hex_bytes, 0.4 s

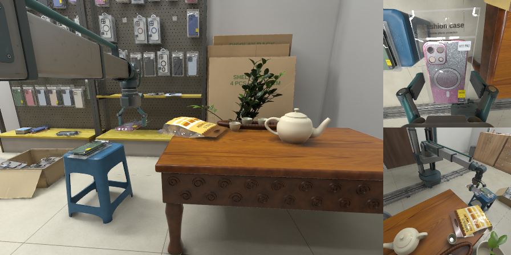R -258 201 797, 0 100 0, 98 0 -18, 94. Base. Camera 679, 0 26 97, 100 1 0

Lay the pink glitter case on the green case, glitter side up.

8803519067F37FF83A0D5800800800
